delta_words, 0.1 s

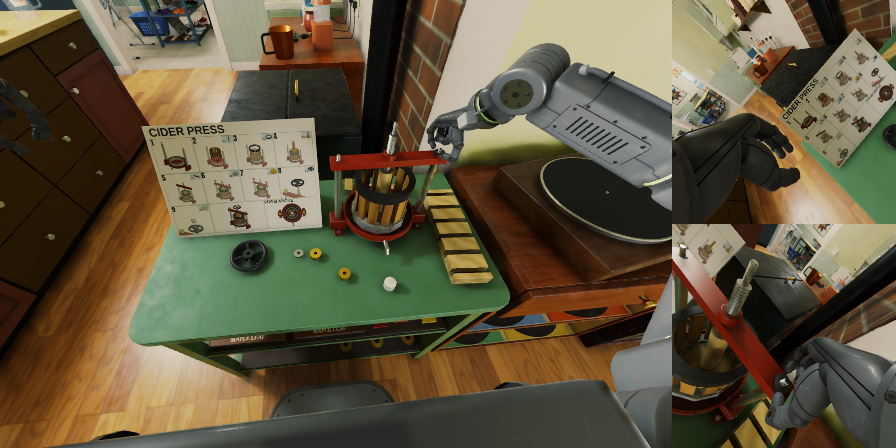R 223 320 446, 0 100 -3, -35 3 94, 18, tips 14 18 91, 14 61 92, 5 36 58, -8 34 50, -18 33 46. L -439 198 310, 0 100 0, -10 0 -99, 20, tips 12 -23 105, 20 -55 106, 5 -56 105, -8 -33 56, -18 -33 50. Base. Head -6 52. Camera 540, 0 78 62, 100 0 0

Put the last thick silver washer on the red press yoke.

R left 3 up 24 near 4 tipaway 0 open 1t500500500i500500500m500500503r500500503l500500501 L right 0 open 1t500500500i500501500m500500500l500500500
